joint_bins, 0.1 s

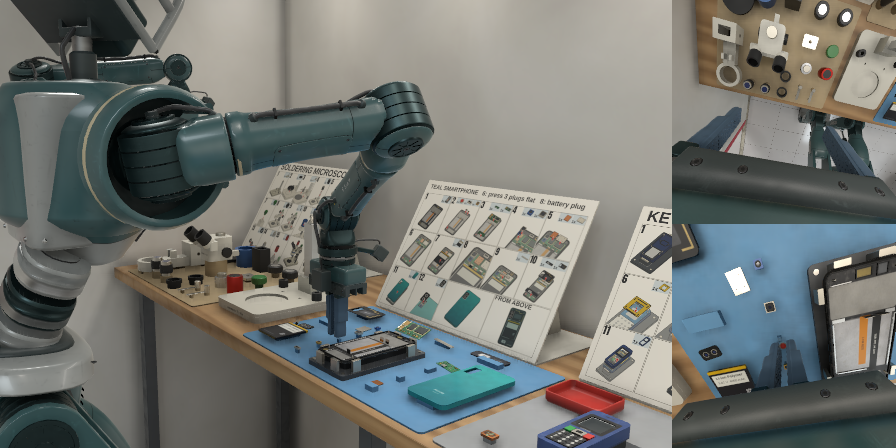R joints 102 24 -127 104 -86 57 -104, 417 -103 29, 0 0 -100, -1 -100 0, 9. L joints -6 110 19 105 113 -96 21, 366 430 295, 0 0 -100, 0 -100 0, 110. Torso joints 342. Base. Camera -278 -1026 415, 59 79 -17, 80 -60 1

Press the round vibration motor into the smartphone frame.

132 140 129 145 122 132 134 18 128 128 128 128 128 128 128 255 128 128 128 128
